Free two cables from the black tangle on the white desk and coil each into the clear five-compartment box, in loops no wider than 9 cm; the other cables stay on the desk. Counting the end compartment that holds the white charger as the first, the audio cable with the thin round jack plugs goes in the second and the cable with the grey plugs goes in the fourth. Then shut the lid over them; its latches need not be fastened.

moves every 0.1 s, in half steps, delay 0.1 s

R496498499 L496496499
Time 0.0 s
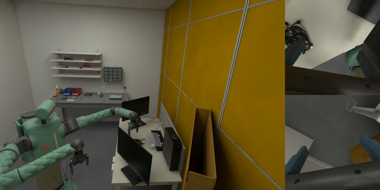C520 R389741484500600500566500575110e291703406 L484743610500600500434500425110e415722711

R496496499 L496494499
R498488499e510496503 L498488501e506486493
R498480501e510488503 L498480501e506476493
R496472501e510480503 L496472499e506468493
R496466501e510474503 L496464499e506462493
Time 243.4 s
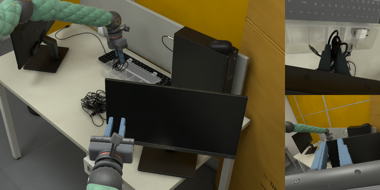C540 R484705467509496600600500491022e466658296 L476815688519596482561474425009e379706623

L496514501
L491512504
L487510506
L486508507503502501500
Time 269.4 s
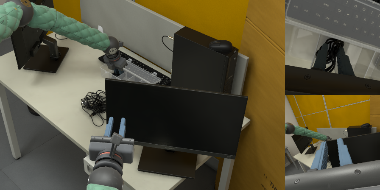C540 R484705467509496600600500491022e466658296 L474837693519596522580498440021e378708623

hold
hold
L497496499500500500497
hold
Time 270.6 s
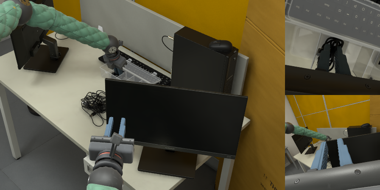C540 R484705467509496600600500491022e466658296 L473835692519596522580498440012e376706623

L495486496500500500500
L496490498500500500497
hold
hold
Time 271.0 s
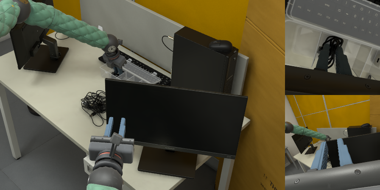C540 R484705467509496600600500491022e466658296 L473833692519596522580498440012e375705624

hold
hold
L498490497500500500504
L497486495500500500505
L496484493
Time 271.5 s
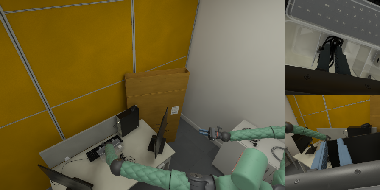C539 R630785479403496524524500597022e797738435 L407913502481596522572498570015e459784394

L506484495
L503482494
L503480494
L503478494
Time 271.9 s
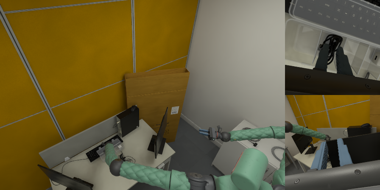C539 R630785479403496524524500597022e797738435 L407910501481596522572498570017e459783393

L506478495
L506476495497502497500
L506474492490504492500
L508470490484508488500
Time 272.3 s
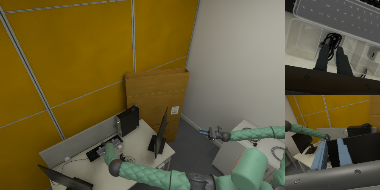C539 R630785479403496524524500597022e797738435 L408907500482596521572498569017e458780391

L509466489477512483500
L509462489474512480500
L510462491474512480500
L508476490484508488500
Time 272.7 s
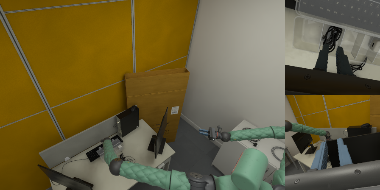C539 R630785479403496524524500597022e797738435 L410899498496600505577500563017e459782395

hold
hold
hold
hold
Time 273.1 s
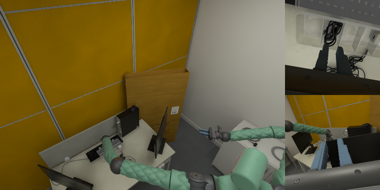C539 R630785479403496524524500597022e797738435 L410898498500600500579500561017e459782396

hold
L501496501
hold
hold
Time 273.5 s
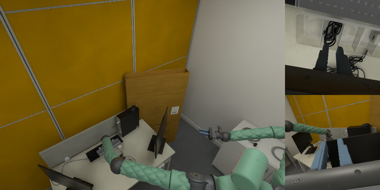C539 R630785479403496524524500597022e797738435 L410898498500600500579500561017e459782396

hold
R470498484467500508504 L512492481500472500503
R436498474433498518507e445522552 L523488466500444500500
R420498467418498520500e429524561 L525484459500432500500
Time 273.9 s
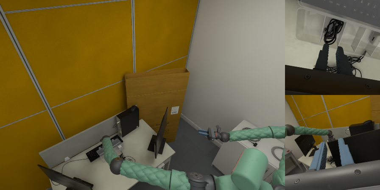C539 R626785477403496524523517596029e796739437 L412897496500600500569500572018e459781395

R422498468420498518503e432530556 L526486463501434499500
R425500468418498520500e438540553 L525486462500434500500
R425498468418498523503e435548553 L526484460500434500500
R427496469421498523500e435552550 L527486462500434500500
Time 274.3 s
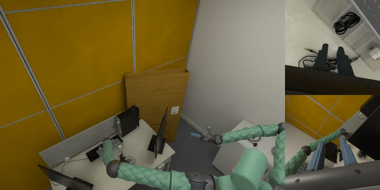C539 R609785471403497525515572568035e783744448 L417895488500600500527500596020e456774386

R425498468420498521504 L528490459500432500500
R424498469418498520500 L527500462501432499500
R422498468420498521503e424568544 L525504462501432499500
R424498469421498523500e423574540 L525510462499434499500e501502507
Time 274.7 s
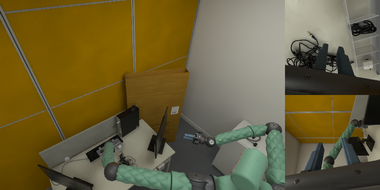C539 R592785465403497525500599514042e769754457 L422895480500600501478499597020e454768379

R425498471420498521503 L526514460500434500500e499502496
R424500469420498521500 L529516460500434500500
R427496469421498523504 L526512460500434500500
R427498469420498521500 L526512460500432500500
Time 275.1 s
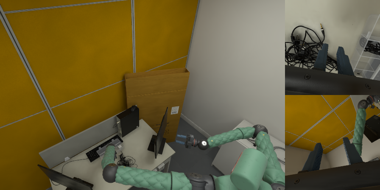C539 R572785459404496526483584449049e750775465 L428899471500600500430500571020e453764374

R425498468418498523503e410606511 L526514463500436500500
R425496468421498523500e406606504 L517506477500462500500
R424498469421498523503e400618493 L508500490500486500500
R425498471421498523500e400622485
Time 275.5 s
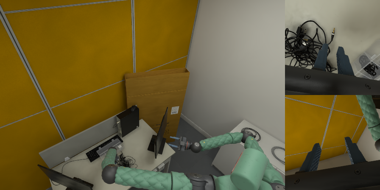C539 R556786453404497527474537411055e731798466 L431902466500600500412500547020e453762372

R429498472425500522500e402616478
R459498481454500515500
R488496489483500505500
hold
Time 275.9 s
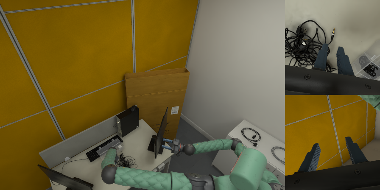C539 R545786449404497528472499404055e718814463 L431902467500600500412500547020e453762372

hold
R503498497
hold
L499498499
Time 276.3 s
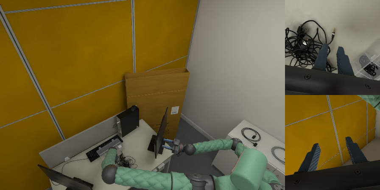C539 R546786449404497528472500404055e718814463 L431901466500600500412500547020e453762372

L497498497
hold
hold
hold
L502524496500498500497
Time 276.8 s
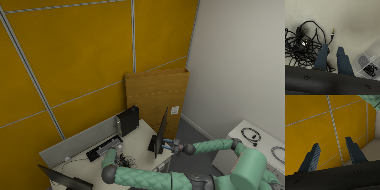C539 R546786449404497528472500404055e718813463 L431902466500600500412500547020e453762372

L502552493
L503560494500498500500
L500554494500498500500
L500544497
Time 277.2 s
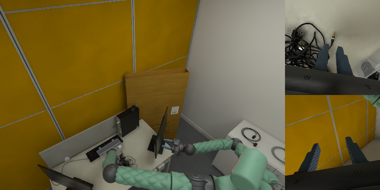C539 R546786449404497528472500404055e718813463 L431912466500600500411500546017e454769377

L503534497
L504528499
L503522500
L503514500
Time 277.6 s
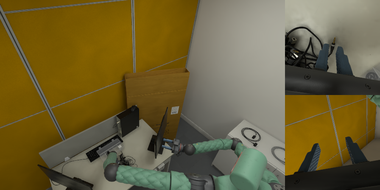C539 R546786449404497528472500404055e718813463 L431921466500600500411500546017e454773381

L501506499500498500483
hold
hold
hold
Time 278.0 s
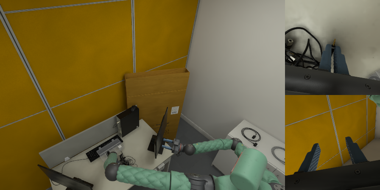C539 R546786449404497528472500404055e718813463 L431923466501600500411501545007e455774381

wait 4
L503494497
hold
hold
hold
L506476500501510501500
L507456502501518501500
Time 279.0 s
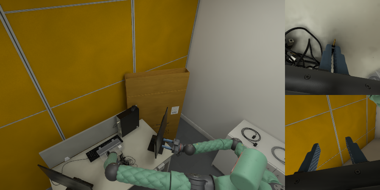C539 R546786449404497528472500404055e718813463 L431922466501600500411501545006e455774381

L507444502500520500500
L508446503500522500500
L510446505497532503500
L510446502497544506500
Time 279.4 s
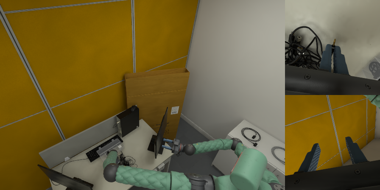C539 R546786449404497528472500404055e718814463 L432913467500600500418500557006e453768377

L513448502495554507500
L513446502492562510500
L515446505492564510500
L514448504494564511500
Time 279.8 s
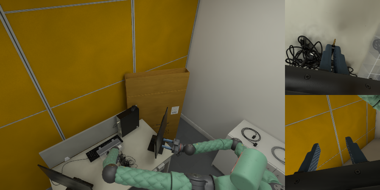C539 R546786449404497528472500404055e718814463 L435901468493600497452499588006e453762372

L512446505497564511500
L514446506498566513500e497496484
L514444506501566516500
L512440508502564520500
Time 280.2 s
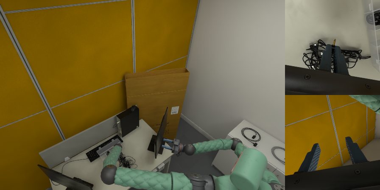C539 R546786449404497528472500404055e718813463 L437890470483599501497499600006e452758366

L511440506502562523500
L512440508506560524500
L512440508510560523500
L512438511513560521500
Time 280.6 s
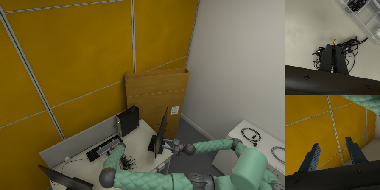C539 R546786449404497528472500404055e718814463 L439879472471595513538500592006e452752361

L514436512516562521500
L516436512519562518500
L518438511520560517500
L519438510522560515500e506474462
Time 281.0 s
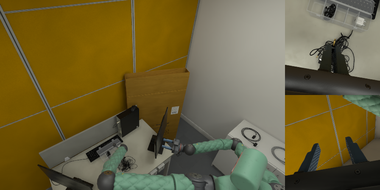C539 R546786449404497528472500404055e718814463 L442865475469586540579499561006e454741349

L522434510525562513500e508474461
L523434511529560509500e509470471
L525434510529558506500e511458488
L526434508530558503500
